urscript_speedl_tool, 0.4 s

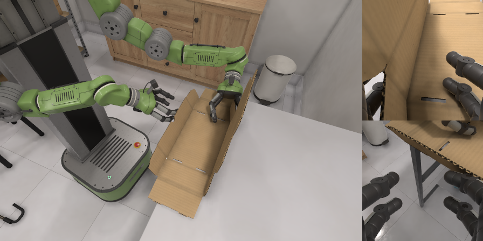R -26 575 512, 78 57 26, 31 1 -95, 52, tips 18 -35 147, 18 33 147, -18 35 147, -18 -35 147. L 168 570 450, -21 41 -89, -95 11 28, 54, tips 18 35 147, 18 -35 146, -18 -35 147, -18 35 147. Base. Camera 1383, 1 79 61, 100 -2 0

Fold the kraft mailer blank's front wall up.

speedl(in_tool([0.121, 0.049, 0.032, 0.00, 0.00, 0.00]), a=5) # right
rq_move(143) # right
set_thumb([0.000, 0.000, 0.000]) # right
set_index([0.000, 0.005, -0.001]) # right
set_middle([0.000, 0.000, 0.000]) # right
set_ring([0.000, 0.000, 0.000]) # right
speedl(in_tool([0.000, 0.000, 0.000, 0.00, 0.00, 0.00]), a=5) # left
rq_move(177) # left
set_thumb([0.000, 0.000, 0.000]) # left
set_index([0.000, 0.000, 0.000]) # left
set_middle([0.000, 0.000, 0.000]) # left
set_ring([0.000, 0.000, 0.000]) # left
set_base([0.000, 0.000, 0.000])
